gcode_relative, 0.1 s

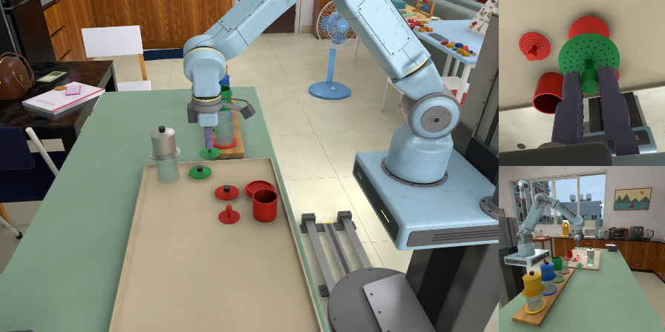R 593 19 981, 1 0 -100, -2 -100 0, 12. Base. Camera 587 825 1428, -9 -84 -54, -99 11 0

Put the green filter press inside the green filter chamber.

G91 G1 X-2.9 Y-23.5 Z5.2 A0.0 B0.0 C0.0 S0.0
